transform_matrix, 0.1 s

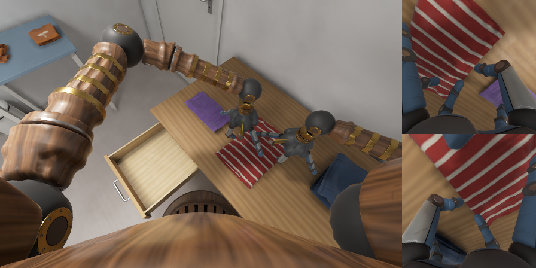R 381 -389 833, 0 0 -100, 76 -65 0, 43, tips 0 -31 179, 146 0 157, 0 31 179, -145 0 159. L 480 -188 851, -8 -6 -100, -54 84 -1, 43, tips 0 31 179, 146 0 157, 0 -32 179, -140 0 163. Base. Head 0 63. Camera 99 -4 1594, 45 0 -89, 0 -100 0
right matrix: 0.647 0.763 0.001 0.381 0.763 -0.647 -0.005 -0.389 -0.003 0.004 -1.000 0.833; gripper: 0.043; thumb: 0.000 -0.031 0.179; index: 0.146 0.000 0.157; middle: 0.000 0.031 0.179; ring: -0.145 0.000 0.159
left matrix: -0.838 -0.540 -0.076 0.480 -0.537 0.842 -0.058 -0.188 0.095 -0.008 -0.995 0.851; gripper: 0.043; thumb: 0.000 0.031 0.179; index: 0.146 0.000 0.157; middle: 0.000 -0.032 0.179; ring: -0.140 0.000 0.163
base: 0.000 0.000 0.000
head: 0.002 1.100

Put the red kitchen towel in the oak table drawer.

right matrix: 0.637 0.771 0.001 0.370 0.771 -0.637 -0.004 -0.376 -0.002 0.003 -1.000 0.830; index: 0.147 0.000 0.157; ring: -0.146 0.000 0.158
left matrix: -0.760 -0.649 -0.039 0.487 -0.647 0.761 -0.039 -0.203 0.055 -0.004 -0.998 0.840; thumb: 0.000 0.032 0.179; index: 0.146 0.000 0.158; ring: -0.146 0.000 0.157
head: 0.004 1.099
